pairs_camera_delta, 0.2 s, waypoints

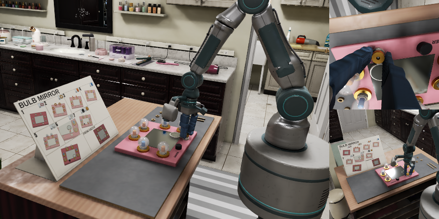R 86 111 1231, -12 94 32, -71 14 -69, 25. Base. Camera 609, 6 -93 -37

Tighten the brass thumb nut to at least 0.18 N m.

position x=+0 y=+0 z=+0 rotation rx=-0.7 ry=+10.6 rz=+4.1 grip=-10 | base forward=+0 left=+0 turn_left=+0.0
